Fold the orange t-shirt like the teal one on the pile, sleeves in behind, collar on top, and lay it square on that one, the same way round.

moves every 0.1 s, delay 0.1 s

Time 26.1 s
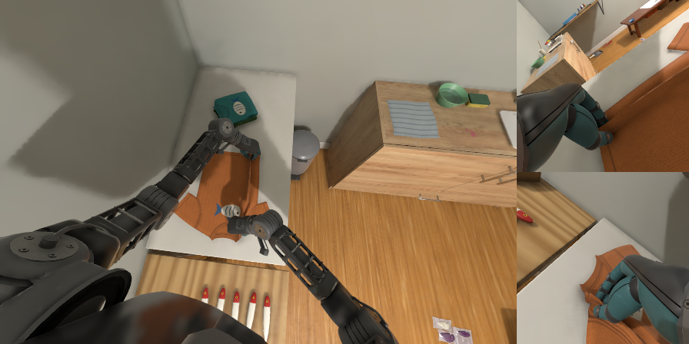C570 R478704262500600500401500511008t514534625i521557625m504557625r488553622e562642196 L488705343500600500401500510006t516465625i521445626m504443625r488446622e425639272

R498503499t501508499i500494499m500495500 L497503499t499493499i500507498m500505500
Rt501503499i500493498m500495500 Lt500492499i500504498m500506499
Rm500494499 Lt500496499i499504499m500507499
Rt502519495i499491497m500497498 Lt501484494i498511496m500504497
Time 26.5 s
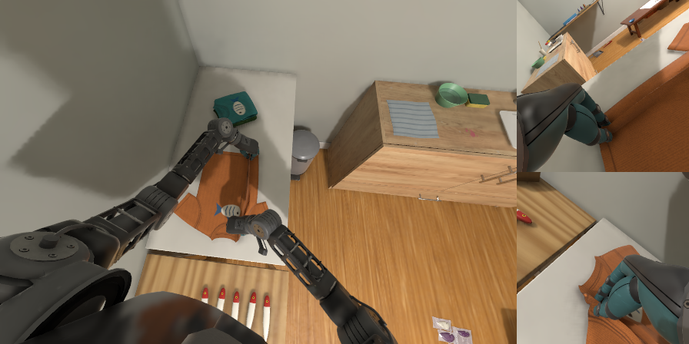C570 R477704262500600500401500511003t514534626i521552626m504552626r487548622e561642196 L487705343500600500401500510000t515462626i522447626m504448626r488453622e424639272

Rt504531489i498486494m500494496 Lt502472488i498518493m501508495
Rt505541481i498480490m501492494 Lt504462481i497524489m501510493
Rm501490494
Lt504464482i493520490
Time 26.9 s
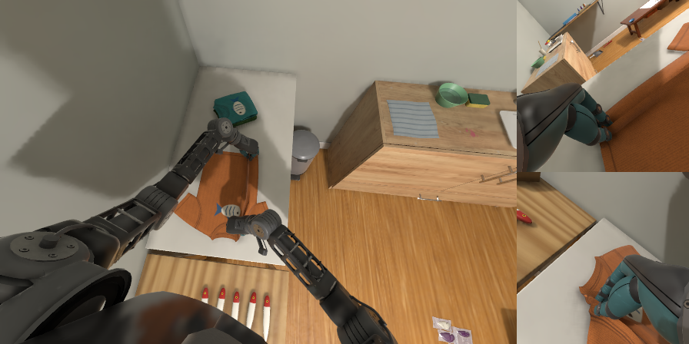C570 R477704262500600500401500511001t513536626i519552626m504552626r487549622e561642196 L487705343500600500401500510000t515461625i526450626m505449626r488453622e424639272

Rt506538482 Li495521490m500510495
hold
hold
hold
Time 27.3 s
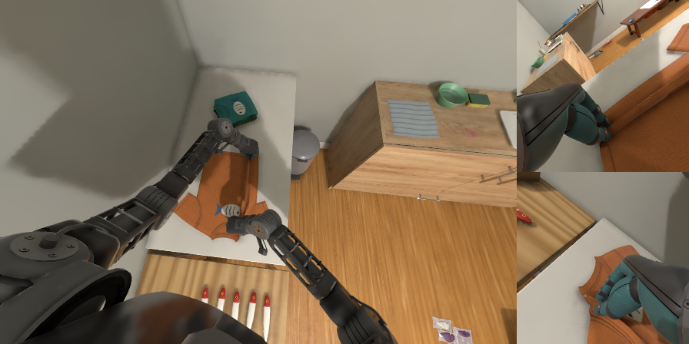C570 R478704262500600500401500511001t514536626i520552626m504552626r487549622e561642196 L487705343500600500401500510000t513460625i522449626m503449625r488453622e424639272

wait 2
R499500499 L498499500
R497496499 L496496500
R495492499 L494493501
R494489500 L494490501
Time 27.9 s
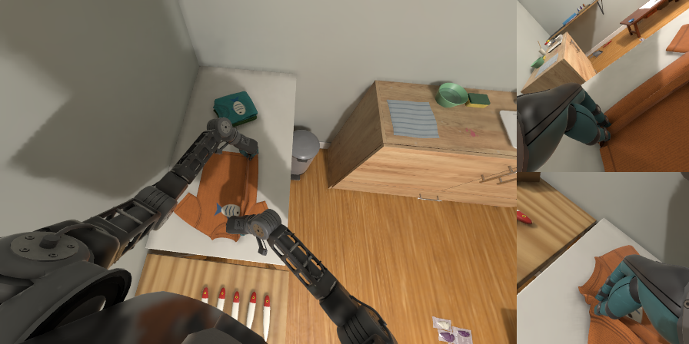C570 R477703262500600500401500511001t514536625i520552626m504552626r487549622e561642197 L486704343500600500401500510000t513460625i522449626m503449625r488453622e423639271

R494488501 L494488502
R494488500 L494487502
R494488500 L494487502
R494488500 L494487501
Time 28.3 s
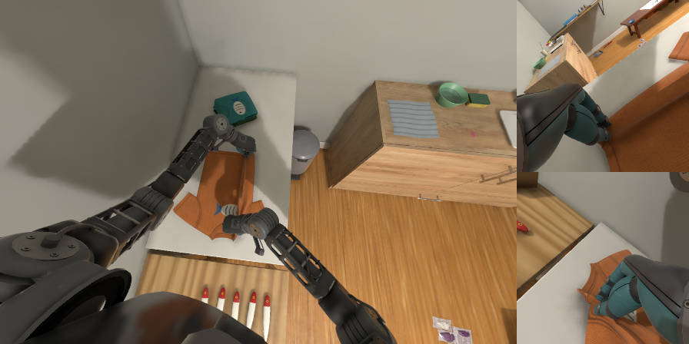C570 R475698262500600500401500511001t514536625i520552626m504552626r487550622e561642198 L484699343500600500401500510000t513460625i522449626m503449625r488453622e421639271

R494488500 L494488501e497500499
R494489501 L494489501e498500499
R496491500 L495491501e498500500
R496492500 L496492501
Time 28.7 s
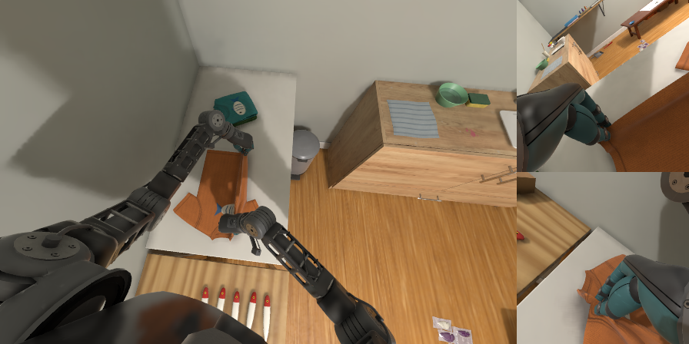C570 R472693262500600500401500511001t514536625i520552626m504552626r487550622e560642199 L481694344500600500401500510000t513460625i522449626m503449625r488453622e419639271

hold
hold
L500500500
hold
R500500500
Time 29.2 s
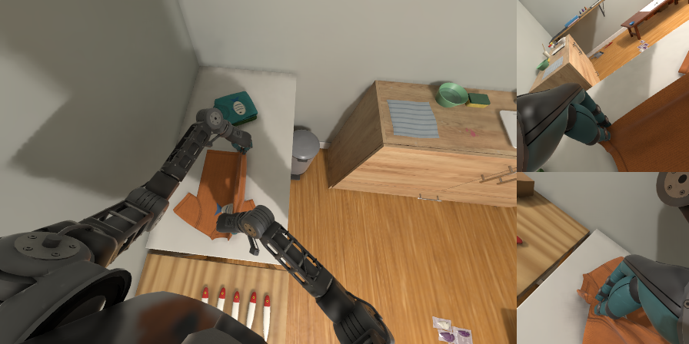C570 R471691262500600500401500511001t514536625i520552626m504552626r487550622e559641200 L480692344500600500401500510000t513460625i522449626m503449625r488453622e418639270

hold
R500499500
R497497500500500501500 L497497501500501501500
R494494500500500502500 L494494501500500502500
R492492501500500503500 L492492502500500503500
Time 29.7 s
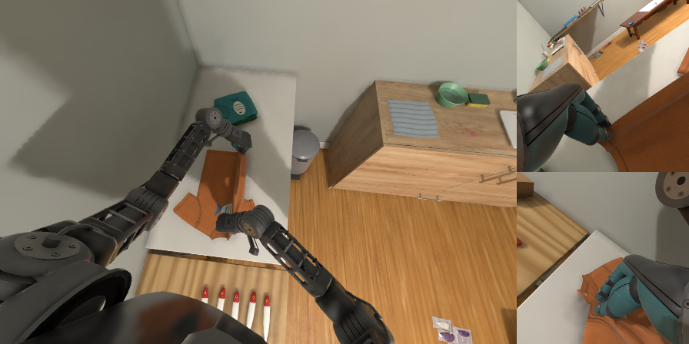C570 R470690262499600500401499511001t514536625i520552626m504552626r487550622e559641200 L479691344499600500401499511000t513460625i522449626m503449625r488453622e418638271

R491491501500500504500 L491492501500500504500
R490490501501500505500 L490489502501500505500
R488489501501500505500 L489489502501500505500
R487489500500500505500 L488489501500500505500
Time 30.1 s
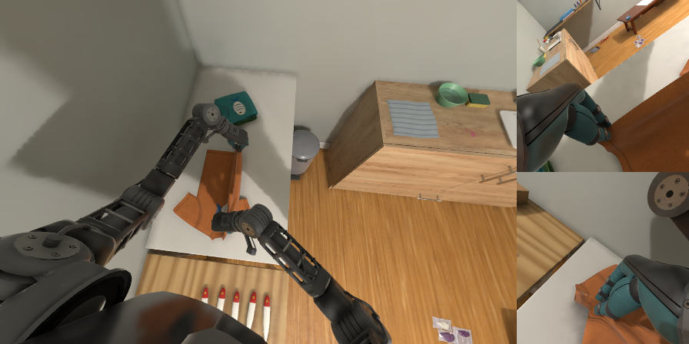C570 R467687262494600501401494511001t514536625i520552626m504552626r487550622e558642200 L475687344494600501401494510000t513460625i522449626m503449625r488453622e415638271

R487488501500500505500 L487488502500500506500
R487487501501500506500 L487487502501500506500
R487487501501500506500 L487487502501500505500
R487487501501500506500 L486487501500500506500
